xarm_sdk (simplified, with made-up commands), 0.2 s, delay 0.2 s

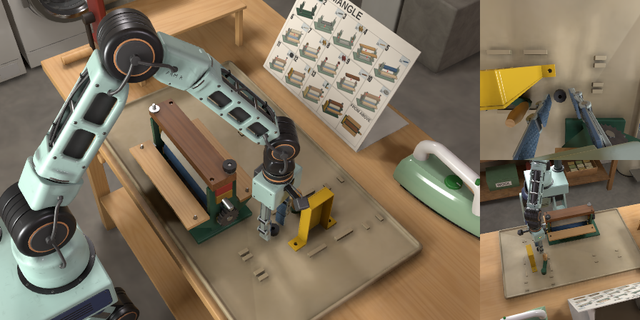R 477 -117 41, 0 0 -100, -97 -25 0, 45. Base. Camera -9 -695 1112, 37 55 -75, 83 -56 0
arm.set_servo_cartesian([477.5, -116.9, 40.9, 179.9, 0.3, -75.3])
arm.set_gripper_position(275)
base.move(0.0, 0.0, 0.0)

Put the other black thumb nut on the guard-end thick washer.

arm.set_servo_cartesian([477.7, -117.0, 34.3, 180.0, 0.2, -75.1])
base.move(-0.1, 0.1, 0.0)
